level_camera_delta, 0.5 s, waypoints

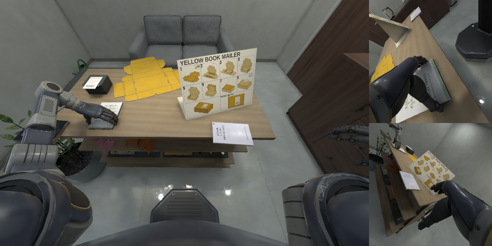R 530 379 164, -30 91 30, -64 -42 64, 96, tips 15 -12 123, 21 106 124, 4 106 125, -13 107 122, -28 104 102. L -444 547 383, 0 100 0, -100 0 -1, 96, tips 15 22 117, 21 -118 116, 4 -118 117, -13 -118 115, -28 -111 97. Base. Head 0 54. Camera 552, 0 81 58, 100 0 0

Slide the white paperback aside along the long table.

R500500500 L581503475500447501500t501485505i500511504m500504501r500503501l500500500 B500500500
